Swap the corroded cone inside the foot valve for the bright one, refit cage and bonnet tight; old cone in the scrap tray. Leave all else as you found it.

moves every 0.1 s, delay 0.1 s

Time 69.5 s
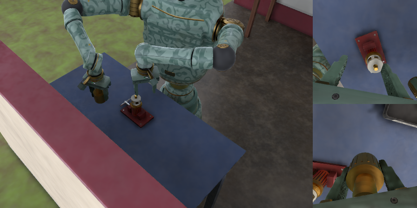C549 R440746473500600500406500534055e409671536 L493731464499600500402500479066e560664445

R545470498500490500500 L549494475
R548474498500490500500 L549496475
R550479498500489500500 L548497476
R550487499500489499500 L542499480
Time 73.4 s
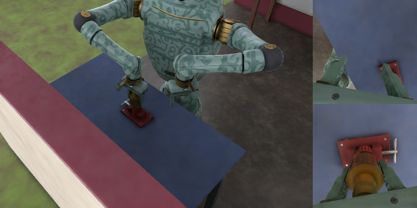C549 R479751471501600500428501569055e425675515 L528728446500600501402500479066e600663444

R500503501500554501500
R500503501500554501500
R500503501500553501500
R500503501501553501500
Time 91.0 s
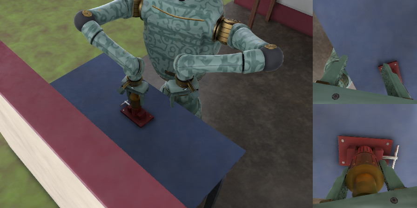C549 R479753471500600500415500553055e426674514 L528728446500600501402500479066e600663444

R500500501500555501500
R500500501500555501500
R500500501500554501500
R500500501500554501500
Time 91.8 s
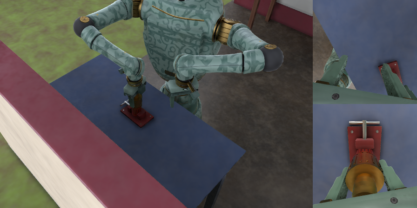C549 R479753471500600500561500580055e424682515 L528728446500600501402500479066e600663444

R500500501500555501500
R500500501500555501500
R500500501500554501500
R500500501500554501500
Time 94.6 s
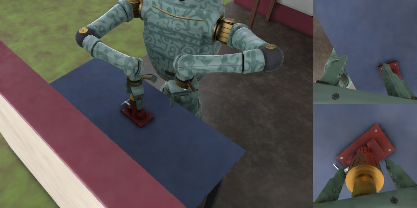C549 R479753471500600500545500411078e423695516 L528728446500600501402500479066e600663444

R500500500500446499500
R500499500500446499500
R500499501500447500500
R500499501500449500500
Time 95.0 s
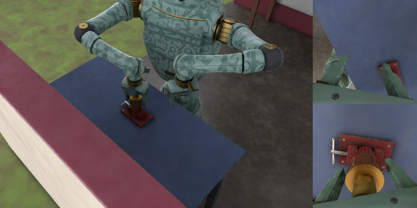C549 R479753471500600500596500472078e423689516 L528728446500600501402500479066e600663444

R500499500500457500500
R500500500500469500469
R500500501500494500500
R501499501500518500500
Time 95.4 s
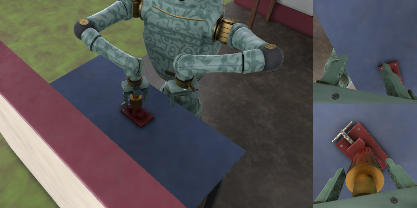C549 R478753471500600500594500535069e423684515 L528728446500600501402500479066e600663444

R501499500500535500500
R501499500500545500500
R501499500500550500500
R500499500500550500500e498516502
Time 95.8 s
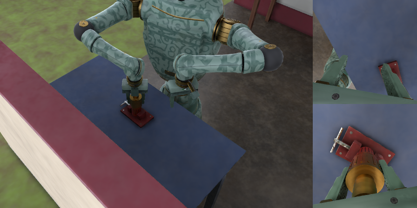C549 R479754471500600500600500490055e423687515 L528728446500600501402500479066e600663444

R500499500499549500500
R500499500499549500500
R500499500500549500500
R500499500500548500500
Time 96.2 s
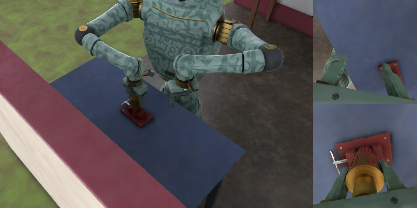C549 R479754471500600500566500425055e422694516 L528728446500600501402500479066e600663444

R500499500500540500500
R500499500500531501500
R500499501500523501500
R500499501500518500500
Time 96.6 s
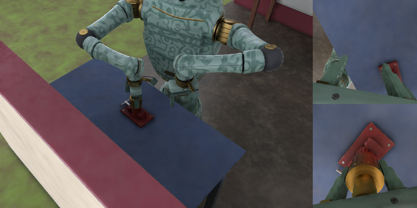C549 R479754471500600500511500401055e423699517 L528728446500600501402500479066e600663444

R500499501500514500500
R500499501500510500500
R500499501500506500500
hold
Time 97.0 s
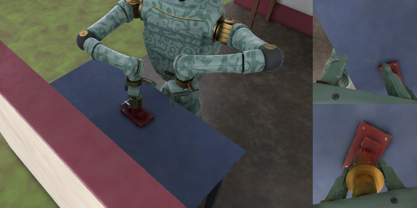C549 R479754471500600500488500401055e423700517 L528728446500600501402500479066e600663444

hold
R500499501500513500500
R500499501500527500500
R501499501500533500500
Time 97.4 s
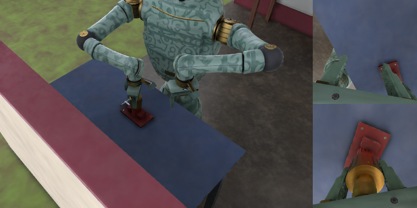C549 R479754471500600500478500402055e423701517 L528728446500600501402500479066e600663444

R501499501500532500500
R501499501500526500500
R500499501500520500500
R500499502500516500500
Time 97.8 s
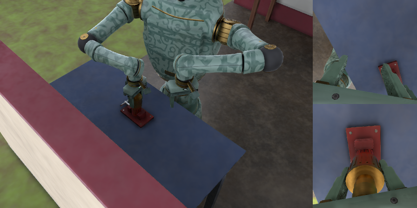C549 R479754471500600500439500420055e424705517 L528728446500600501402500479066e600663444

R500499502500513500500
R500499501500508500500
hold
hold
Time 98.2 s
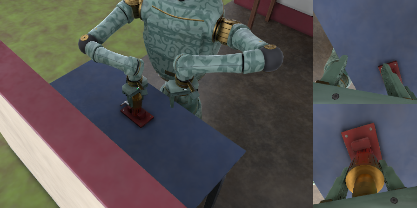C549 R479754471500600500427500432055e424706518 L528728446500600501402500479066e600663444

hold
R500499501501490500523
R500499501501478500500
R500499501500465500500
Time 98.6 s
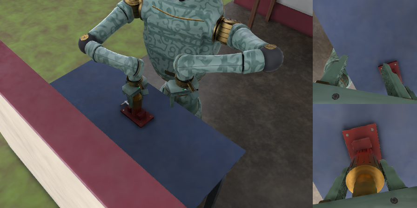C549 R479754471500600500439500421078e424705517 L528728446500600501402500479066e600663444

R500500501500457500500
R500500501500454500500
R500499501500454500500
R500499501501461500500
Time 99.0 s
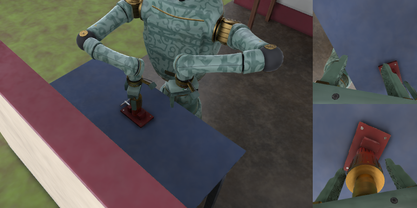C549 R479754471500600500493500400078e423700517 L528728446500600501402500479066e600663444

R500499500501473500469
R501499500500496500500
R501500500499516500500
R501500501500522500500
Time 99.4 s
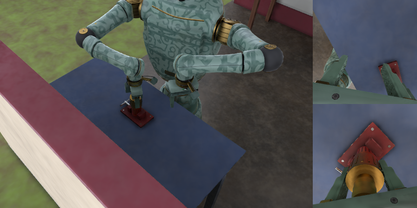C549 R479754471500600500518500402054e423697516 L528728446500600501402500479066e600663444

R500500501500521500500
R500500501500517500500
R500500501501513500500
R500500501501509500500
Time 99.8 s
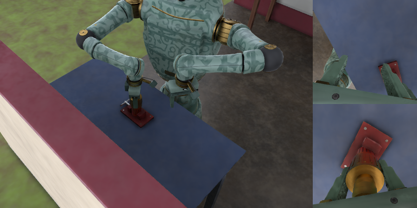C549 R479754471500600500495500400055e423699517 L528728446500600501402500479066e600663444

R500500501500506500500
hold
hold
R499500501500513500500
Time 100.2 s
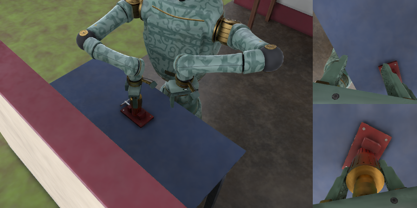C549 R479754471500600500491500400055e423700517 L528728446500600501402500479066e600663444

R499500501500522500500
R500500501500522500500
R500500501500520500500
R500500501500513500500
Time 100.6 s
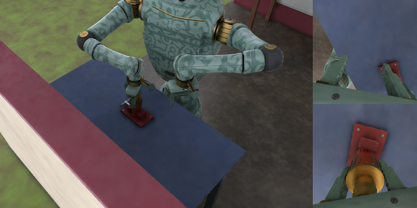C549 R479754471500600500467500405055e423701517 L528728446500600501402500479066e600663444

hold
hold
R500500501500502500535
hold
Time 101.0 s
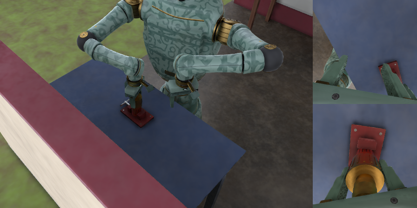C549 R479754471500600500461500408055e423702517 L528728446500600501402500479066e600663444

hold
hold
R501498500500500500504
R501491500
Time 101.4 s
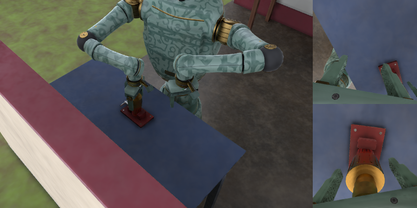C549 R479754471500600500460500408094e423702517 L528728446500600501402500479066e600663444

R500481500500500500508
R500467501
R499456501500500500508
R497450504
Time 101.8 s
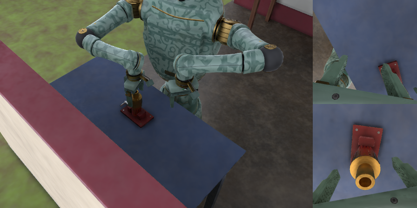C549 R479743471500600500460500408110e423697517 L528728446500600501402500479066e600663444

R494449508
R486454517
R480461525
R480469526e483485521
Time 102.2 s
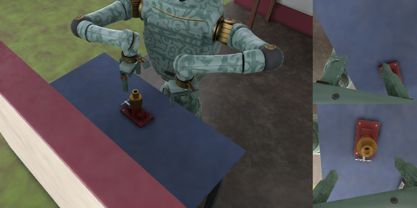C549 R473720478500600499460499408110e417681522 L528728446500600501402500479066e600663444

R483475522
R488483515501501501500
R493490509
R497495505
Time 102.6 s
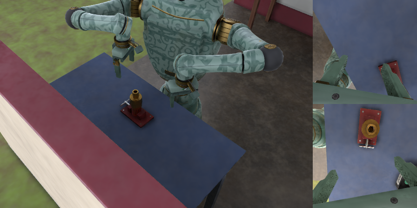C549 R468712485500600500459500409110e413678527 L528728446500600501402500479066e600663444

hold
hold
R500500500
hold
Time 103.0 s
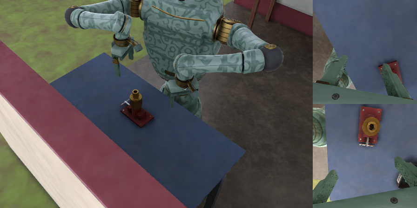C549 R467712486500600500459500409110e413677528 L528728446500600501402500479066e600663444

hold
hold
hold
hold
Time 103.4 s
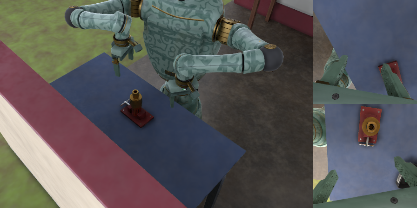C549 R467712486500600500459500409110e413677528 L528728446500600501402500479066e600663444

hold
hold
hold
hold
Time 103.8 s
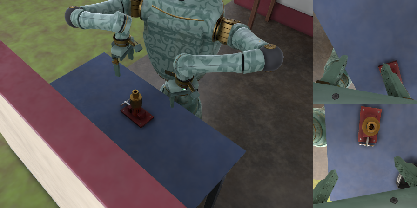C549 R467712486500600500459500409110e413677528 L528728446500600501402500479066e600663444

done
